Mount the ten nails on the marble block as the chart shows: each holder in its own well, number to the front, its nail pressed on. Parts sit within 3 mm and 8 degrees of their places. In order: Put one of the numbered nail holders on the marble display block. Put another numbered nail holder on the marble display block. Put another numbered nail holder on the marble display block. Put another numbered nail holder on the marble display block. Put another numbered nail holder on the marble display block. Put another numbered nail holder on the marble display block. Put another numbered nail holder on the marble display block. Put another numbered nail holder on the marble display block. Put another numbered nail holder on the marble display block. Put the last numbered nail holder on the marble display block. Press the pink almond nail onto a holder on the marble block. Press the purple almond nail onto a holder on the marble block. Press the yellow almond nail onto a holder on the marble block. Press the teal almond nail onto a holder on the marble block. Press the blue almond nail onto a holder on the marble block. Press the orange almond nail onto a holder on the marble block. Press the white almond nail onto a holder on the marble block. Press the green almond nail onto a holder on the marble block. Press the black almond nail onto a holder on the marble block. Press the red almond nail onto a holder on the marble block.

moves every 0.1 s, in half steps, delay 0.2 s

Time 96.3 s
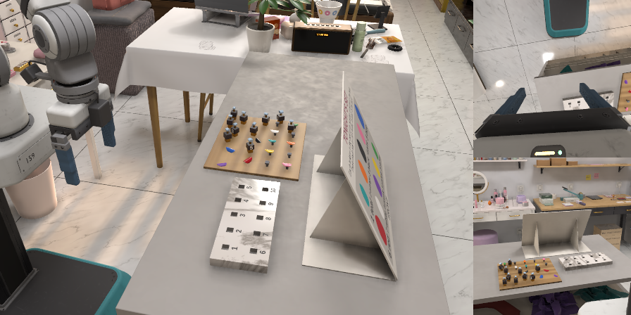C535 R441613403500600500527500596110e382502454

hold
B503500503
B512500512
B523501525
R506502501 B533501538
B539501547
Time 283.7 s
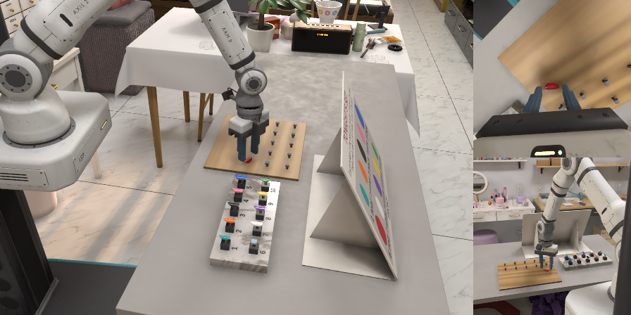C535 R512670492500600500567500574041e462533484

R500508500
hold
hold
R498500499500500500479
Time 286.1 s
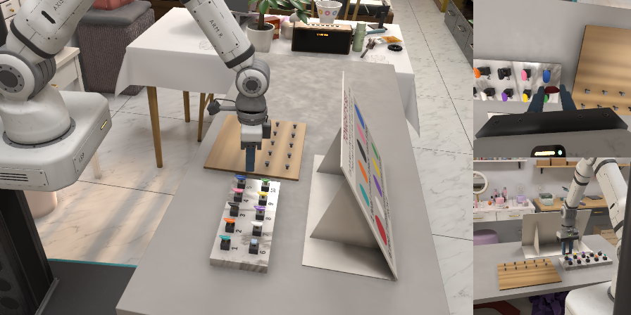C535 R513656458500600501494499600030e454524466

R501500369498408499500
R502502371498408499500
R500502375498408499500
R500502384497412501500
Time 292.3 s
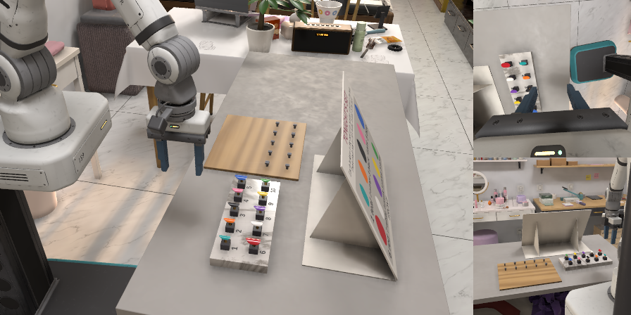C535 R477631422500600500402500517060e420505453

hold
hold
hold
hold
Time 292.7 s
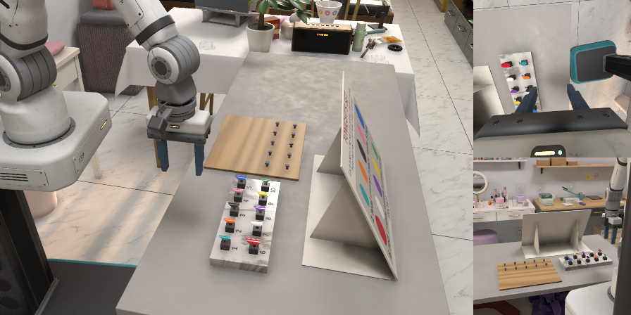C535 R477631422500600500402500517060e420505453

done
